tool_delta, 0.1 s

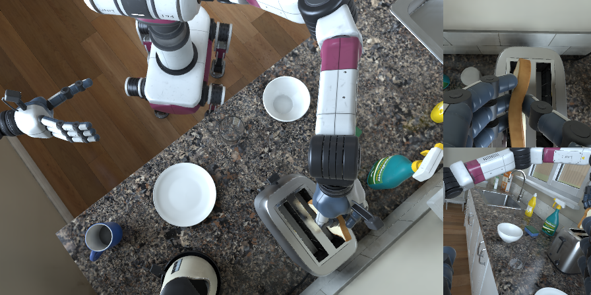R -311 685 216, 97 7 25, 26 -36 -90, 126, tips 0 -75 145, 23 74 147, 0 74 147, -23 74 147. L 249 688 -32, 31 84 -44, -82 0 -57, 4, tips 0 11 145, 23 -9 146, 0 -11 147, -23 -8 147. Camera 1007, 0 98 17, 100 0 0

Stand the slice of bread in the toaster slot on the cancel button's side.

R500500500 L503498502500501500497t500498500i500500500m500501500r500500500
